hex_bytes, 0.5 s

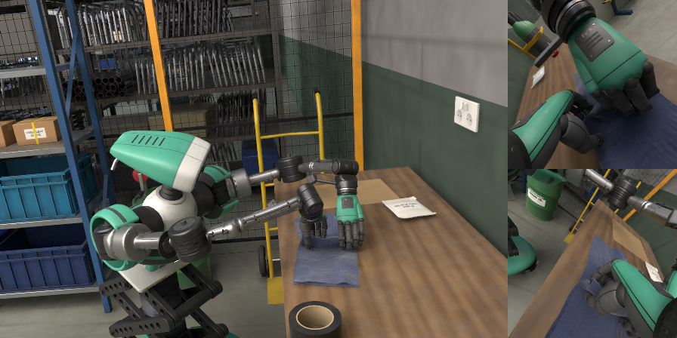R 104 626 1143, 0 100 1, 13 -1 99, 10, tips 16 39 122, 21 63 125, 4 65 125, -13 63 123, -28 61 109. L 210 625 1142, 1 100 4, 14 -4 99, 41, tips 15 -19 124, 21 -74 125, 4 -76 125, -12 -75 122, -28 -77 110. Camera 642, -3 31 95, 100 10 0

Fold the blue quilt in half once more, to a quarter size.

8017FB800800800802FE680080080080080080080080080080080080080080080080780380887C8188059068077A47F87F88387FB80B80A7FE7FF82680180081C800
